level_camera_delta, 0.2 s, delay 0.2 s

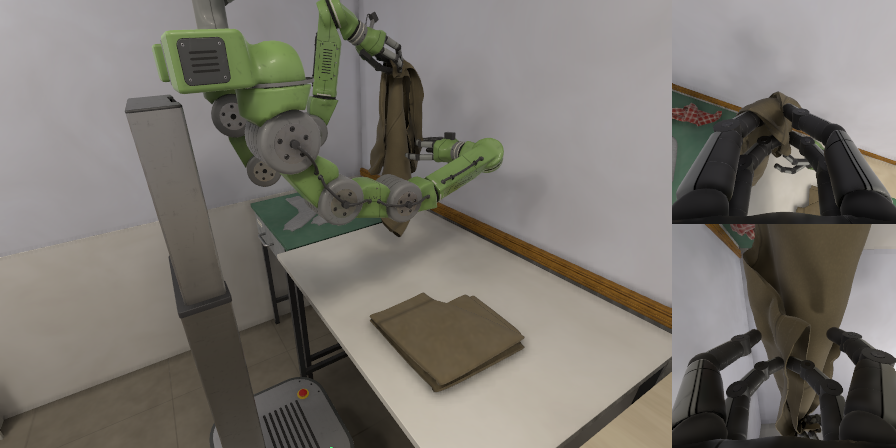R 264 296 1135, -50 9 86, -87 0 -50, 72, tips 18 -32 146, 18 56 147, -18 8 145, -18 -8 145. L 182 48 1167, 75 54 39, 60 -29 -75, 0, tips 19 4 147, 18 -12 147, -18 -5 147, -18 10 148. Base. Camera 684, -3 44 90, 100 6 0

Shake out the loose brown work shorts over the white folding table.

R498501503521500513499t500500501i500499499m500492497r500507498 L500499500500500500499t499472482i500540474m500538473r500460472 B500500500
